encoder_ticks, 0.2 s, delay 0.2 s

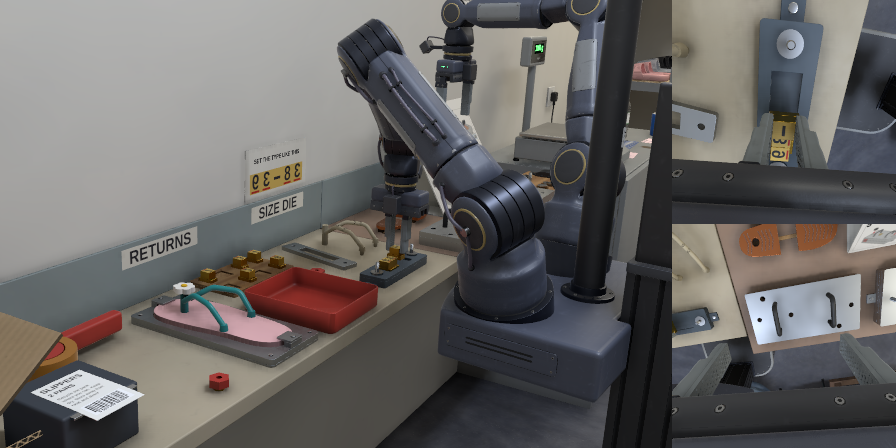R joints 18 13 13 79 -23 87 -5, 443 -365 1101, 0 0 -100, 0 -100 0, 110. L joints -20 54 25 98 -46 55 -12, 392 -63 858, 0 0 -100, -100 -9 0, 21. Torso joints 490. Camera -426 1311 1351, 56 -78 -27, -81 -59 4
2258,2193,2196,2944,1788,3037,1992,110,1820,2659,2337,3168,1529,2674,1911,21,490

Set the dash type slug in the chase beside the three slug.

2258,2192,2196,2945,1788,3037,1992,110,1821,2672,2327,3172,1518,2656,1916,1,490
